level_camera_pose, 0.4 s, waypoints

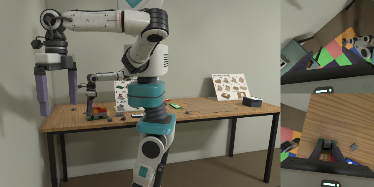R -381 429 1386, -12 99 -5, -41 0 91, 44. L -255 165 605, 0 100 0, 27 0 96, 128. Base. Camera 1257, 0 20 98, 100 -1 0
R405607597488599495459500591044 L436541401500600500527500596128 B500500500

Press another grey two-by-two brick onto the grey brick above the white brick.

R411594595487599494460500591044
